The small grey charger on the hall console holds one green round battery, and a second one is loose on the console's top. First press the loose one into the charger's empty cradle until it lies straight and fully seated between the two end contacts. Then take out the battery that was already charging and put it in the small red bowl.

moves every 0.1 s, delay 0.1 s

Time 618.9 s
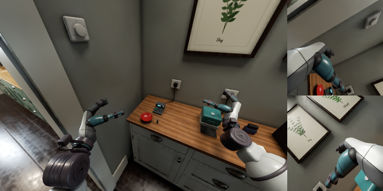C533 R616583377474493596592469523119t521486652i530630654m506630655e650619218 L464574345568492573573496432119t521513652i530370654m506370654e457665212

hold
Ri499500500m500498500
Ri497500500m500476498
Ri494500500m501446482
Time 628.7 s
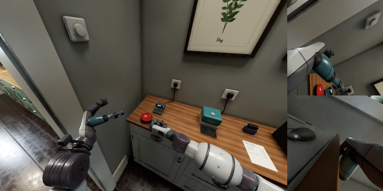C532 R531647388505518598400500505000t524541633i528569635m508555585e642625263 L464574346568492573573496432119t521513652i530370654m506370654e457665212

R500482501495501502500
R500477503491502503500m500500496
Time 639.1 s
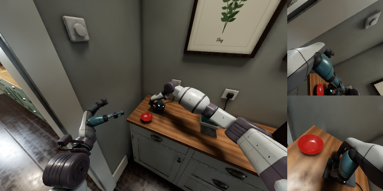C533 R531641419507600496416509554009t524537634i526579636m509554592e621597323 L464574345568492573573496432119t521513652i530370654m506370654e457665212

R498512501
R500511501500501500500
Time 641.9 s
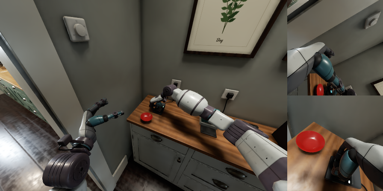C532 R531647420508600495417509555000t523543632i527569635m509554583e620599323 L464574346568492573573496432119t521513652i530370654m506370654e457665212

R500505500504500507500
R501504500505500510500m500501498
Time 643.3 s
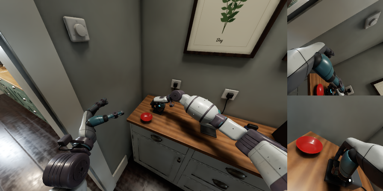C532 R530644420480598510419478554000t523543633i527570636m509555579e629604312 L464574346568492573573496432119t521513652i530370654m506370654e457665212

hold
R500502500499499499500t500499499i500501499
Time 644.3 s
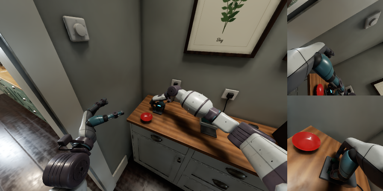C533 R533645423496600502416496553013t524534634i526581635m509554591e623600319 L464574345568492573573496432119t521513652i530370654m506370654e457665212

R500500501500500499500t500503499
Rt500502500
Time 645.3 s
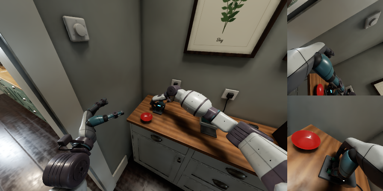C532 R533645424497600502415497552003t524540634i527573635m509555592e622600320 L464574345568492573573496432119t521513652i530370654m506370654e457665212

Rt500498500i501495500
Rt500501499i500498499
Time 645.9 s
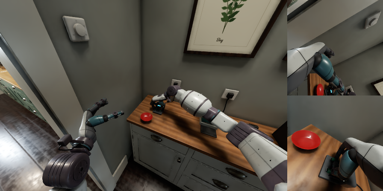C533 R533646424497600502415497552001t524541633i528571635m509554589e622601320 L464574345568492573573496432119t521513652i530370654m506370654e457665212

Rm500500496
Ri501495498m500500496
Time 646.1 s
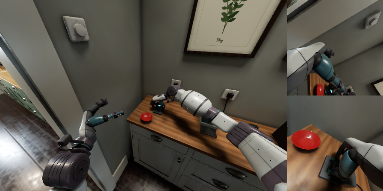C533 R533646424497600502415497552001t524541633i527571635m509554586e622601320 L464574345568492573573496432119t521513652i530370654m506370654e457665212

Rm500500496
hold
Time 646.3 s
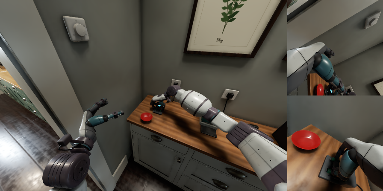C533 R533646424497600502415497552001t524542633i527571635m509554585e622601320 L464574345568492573573496432119t521513652i530370654m506370654e457665212

Rt501505498m500500496
R500499500
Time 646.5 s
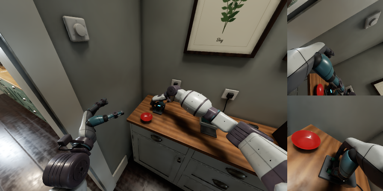C533 R533646424497600502415497552001t524542633i527571635m509554582e622601320 L464574345568492573573496432119t521513652i530370654m506370654e457665212

R500496500
R500491500m500501498
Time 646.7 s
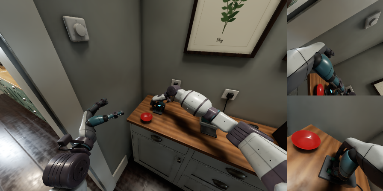C533 R533645424497600502415497552001t524542633i527571635m509554580e622600320 L464574345568492573573496432119t521513652i530370654m506370654e457665212

R500485500501500499500
R498480497504499497500
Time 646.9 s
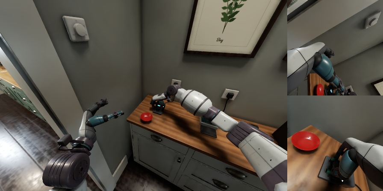C533 R533642424498600503415497552001t524542633i527571635m509555579e623599320 L464574345568492573573496432119t521513652i530370654m506370654e457665212

R494475492508499495500e510488500
R486475483511498493500
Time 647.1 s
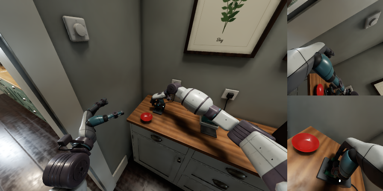C533 R532638423501600507414497551001t524542633i527571635m509555579e625597320 L464574345568492573573496432119t521513652i530370654m506370654e457665212

R478479474514498491500
R470487466515497490500
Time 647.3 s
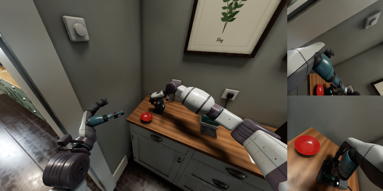C533 R529633419507598517413497550001t524542633i527571635m509555579e627596319 L464574345568492573573496432119t521513652i530370654m506370654e456665212

R467494462515497490500
R467502461515498491500
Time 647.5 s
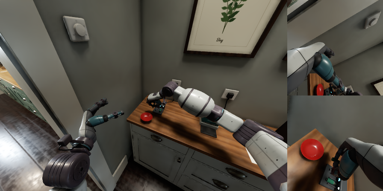C532 R522631412513595528412498548001t524542633i527571635m509555579e627596318 L464574345568492573573496432119t521513652i530370654m506370654e457665212

R468510461514498491500
R473516467512498492500
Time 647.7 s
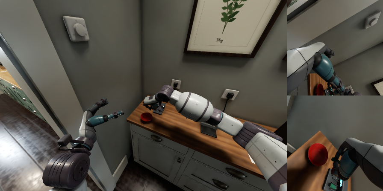C532 R516633404519591537412499547001t524542633i527571635m509555579e626600317 L464574345568492573573496432119t521513652i530370654m506370654e457665212

R481518478508498495500
R491521490504499497500
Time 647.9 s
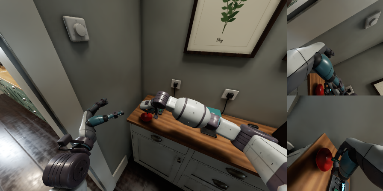C532 R512636399522587543411500546001t524542633i527571635m509555579e625603316 L464574345568492573573496432119t521513652i530370654m506370654e457665212

R497521497
R500520499
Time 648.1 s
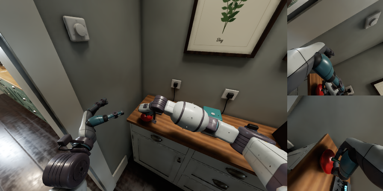C533 R511640398523587545411500545001t524542633i527571635m509555579e624605315 L464574345568492573573496432119t521513652i530370654m506370654e457665212

R500516500
R500510500
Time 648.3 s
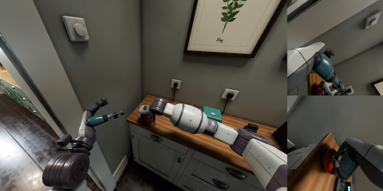C533 R511643398523587544411500545001t524542633i527571635m509555579e624606314 L464574345568492573573496432119t521513652i530370654m506370654e457665212

hold
hold
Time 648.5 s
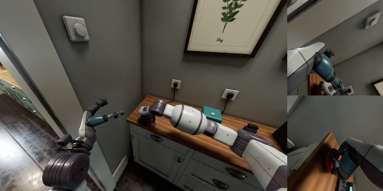C533 R511645398523587544411500545001t524542633i527571635m509555579e624607314 L464574345568492573573496432119t521513652i530370654m506370654e457665212

hold
hold
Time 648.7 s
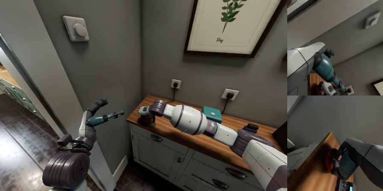C533 R511645398523587544411500545001t524542633i527571635m509555579e624607314 L464574345568492573573496432119t521513652i530370654m506370654e457665212

hold
R500500501
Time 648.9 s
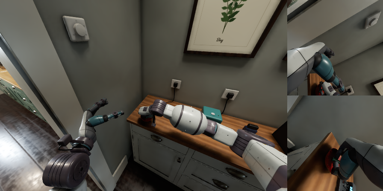C533 R511645398523587544411500545001t524542633i527571635m509555579e624607314 L464574345568492573573496432119t521513652i530370654m506370654e457665212

hold
hold
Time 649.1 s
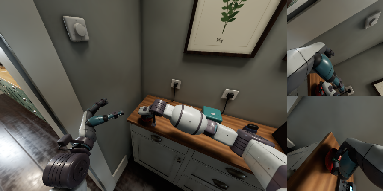C533 R511645398523587544411500545001t524542633i527571635m509555579e624607314 L464574345568492573573496432119t521513652i530370654m506370654e457665212

R500500500t502505498m500501500
hold
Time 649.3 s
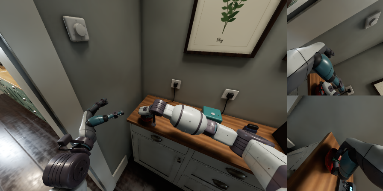C533 R511645398523587544411500545001t524542633i527571635m509555579e624607314 L464574345568492573573496432119t521513652i530370654m506370654e457665212

hold
hold
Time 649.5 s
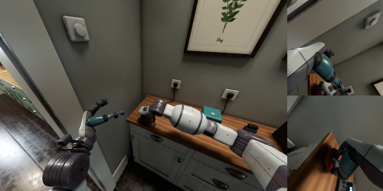C533 R511644398523587544411500545002t525541633i527571635m509556579e624607314 L464574345568492573573496432119t521513652i530370654m506370654e457665212

R500499500t501503499i500497499
Rt500501500i500499500
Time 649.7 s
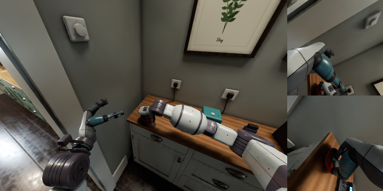C533 R511644398523587544411500545002t525541633i527571635m509556579e624607314 L464574345568492573573496432119t521513652i530370654m506370654e457665212

R500498500t500499500i500501500
R500497500
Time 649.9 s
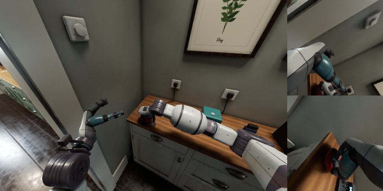C533 R511644398523587544411500545003t525541633i527572636m509556579e624607314 L464574345568492573573496432119t521513652i530370654m506370654e457665212

R500492500t500499499i500501499
R501486500t500499500
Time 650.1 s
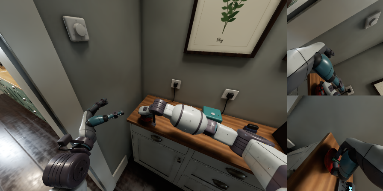C533 R511643398523587544411500545004t525540633i527572635m509556579e624606314 L464574345568492573573496432119t521513652i530370654m506370654e457665212

R503478499t500496500i500505500m500499502
R508471497t500493500i499509500m500499507
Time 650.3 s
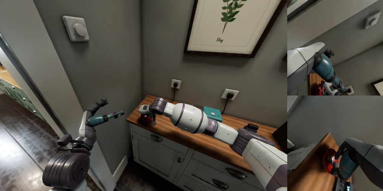C533 R511639398523587545411500545006t524539633i527574635m509556579e624605315 L464574345568492573573496432119t521513652i530370654m506370654e457665212

R518464495t500490501i498511500m500500507e518477500
R529460493t500489502i498511500m500500507e528471495
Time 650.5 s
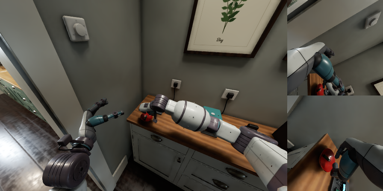C533 R514632397523587545411500545014t524533633i526581635m509555584e627601315 L464574345568492573573496432119t521513652i530370654m506370654e457665212

R539462491t499489502i498511500m500500507e536467488
R544468488t499491504i498510502m500499506
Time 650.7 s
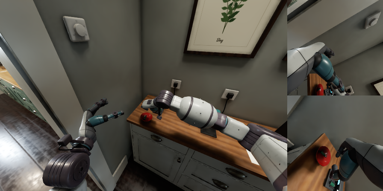C533 R522624396523587545411500545025t524526635i525588635m509555588e634595313 L464575346568492573573496432119t521513652i530370654m506370654e457665212

R547471488t500495502
R549474487t500499500i499503502m500500502
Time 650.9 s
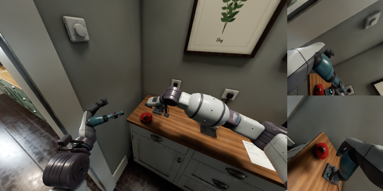C533 R528620394523586545411500545031t524522637i524593636m509554591e638591311 L464574346568492573573496432119t521513652i530370654m506370654e456665212

R550476488
R549477488
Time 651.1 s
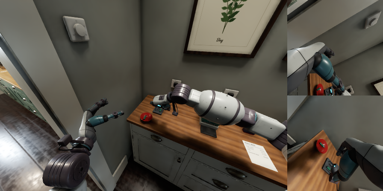C533 R541613390523586545411500545032t524522636i524594637m509555592e651579302 L464574346568492573573496431119t521513652i530370654m506370654e456665212

R541481490
R530485492
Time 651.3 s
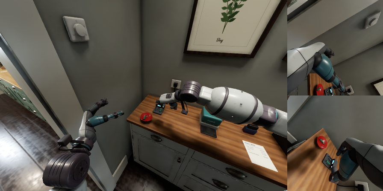C532 R550609388523586545411500545032t524522636i524594638m509555593e658570295 L464574346568492573573496431119t521513652i530370654m506370654e456665212

R516492496
hold
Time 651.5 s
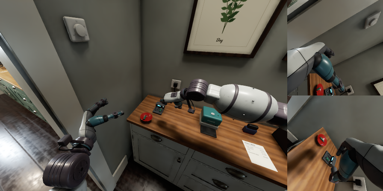C532 R554607387523587545411500545032t524522636i524594638m509555593e661565292 L464574346568492573573496432119t521513652i530370654m506370654e456665212

hold
hold
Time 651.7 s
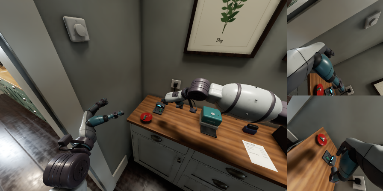C532 R554607387523587544411500545032t524522636i524594638m509555593e661565292 L464574346568492573573496432119t521513652i530370654m506370654e457665212

R500500500
hold
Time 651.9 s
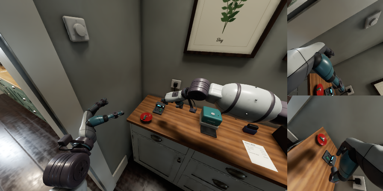C533 R554607387523587544411500545032t524522636i524594638m509555593e661565292 L464574346568492573573496432119t521513652i530370654m506370654e457665212

hold
hold
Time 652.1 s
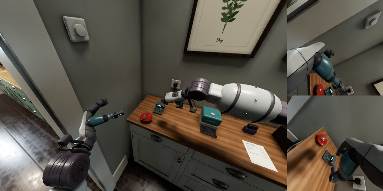C532 R554607387523587544411500545032t524522636i524594638m509555593e661565292 L464574346568492573573496432119t521513652i530370654m506370654e457665212

hold
hold
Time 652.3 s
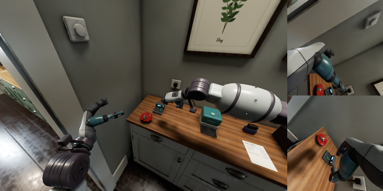C533 R554607387523587544411500545032t524522636i524594638m509555593e661565292 L464574346568492573573496432119t521513652i530370654m506370654e457665212

hold
hold
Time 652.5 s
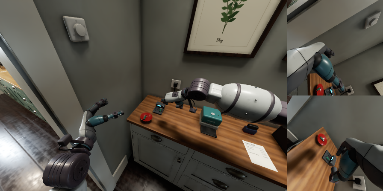C533 R554607387523587544411500545032t524522636i524594638m509555593e661565292 L464574346568492573573496432119t521513652i530370654m506370654e457665212

hold
hold
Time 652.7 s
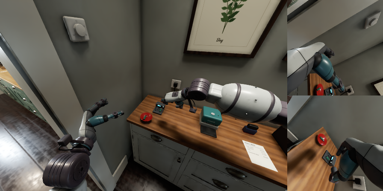C533 R554607387523587544411500545032t524522636i524594638m509555593e661565292 L464574346568492573573496432119t521513652i530370654m506370654e457665212

hold
hold
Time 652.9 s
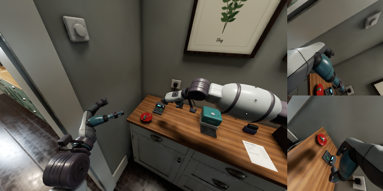C533 R554607387523587544411500545032t524522636i524594638m509555593e661565292 L464574346568492573573496432119t521513652i530370654m506370654e457665212

hold
hold
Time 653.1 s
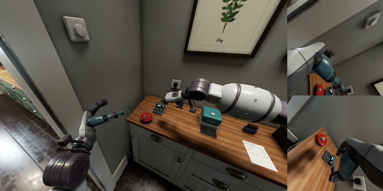C533 R554607387523587544411500545032t524522636i524594638m509555593e661565292 L464574346568492573573496432119t521513652i530370654m506370654e457665212

done
